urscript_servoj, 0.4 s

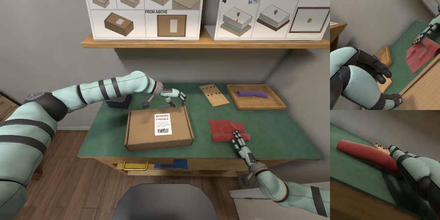R joints 3 87 -61 124 -53 -58 172, 343 -333 -25, 50 33 -80, 86 -16 48, 26, tips 46 87 63, 23 121 81, 4 130 84. L joints 79 42 -69 91 126 -40 -33, 495 -62 144, 2 -39 -92, -3 92 -39, 29, tips 12 -19 104, 18 -60 105, 3 -60 105. Torso joints 221. Base. Head 0 43. Camera 153 -1 537, 62 0 -79, 0 -100 0
servoj([0.0564, 1.5107, -1.0629, 2.1709, -0.9199, -1.0097, 3.0093]) # right
rq_move(172) # right
set_thumb([0.046, 0.087, 0.063]) # right
set_index([0.023, 0.121, 0.081]) # right
set_middle([0.004, 0.130, 0.084]) # right
servoj([1.3781, 0.7248, -1.2067, 1.5963, 2.1992, -0.6992, -0.5707]) # left
rq_move(165) # left
set_thumb([0.012, -0.019, 0.104]) # left
set_index([0.018, -0.060, 0.105]) # left
set_middle([0.003, -0.060, 0.105]) # left
set_torso([0.221])
set_base([0.000, 0.000, 0.0000])
set_head([0.0009, 0.7508])

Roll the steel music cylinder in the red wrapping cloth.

servoj([0.0872, 1.4967, -1.0573, 2.1496, -0.8963, -0.9631, 2.9912]) # right
rq_move(222) # right
set_middle([0.000, 0.121, 0.094]) # right
servoj([1.3792, 0.7230, -1.2064, 1.5931, 2.2007, -0.7010, -0.5709]) # left
rq_move(164) # left
set_thumb([0.013, -0.019, 0.104]) # left
set_index([0.018, -0.059, 0.105]) # left
set_base([0.000, 0.000, 0.0002])
set_head([-0.0014, 0.7497])
